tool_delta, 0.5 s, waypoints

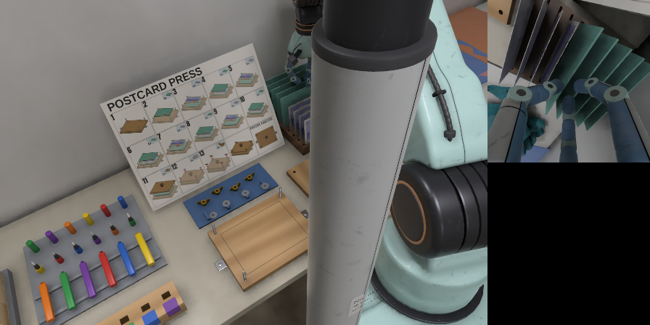R 122 628 863, 0 100 -1, -52 1 85, 17, tips 0 -16 147, 14 8 146, -14 8 146. Base. Camera 1559, -6 75 66, 100 8 0

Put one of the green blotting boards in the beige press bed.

R503497534499500501501t500500500i500500500m499500500 B500500500
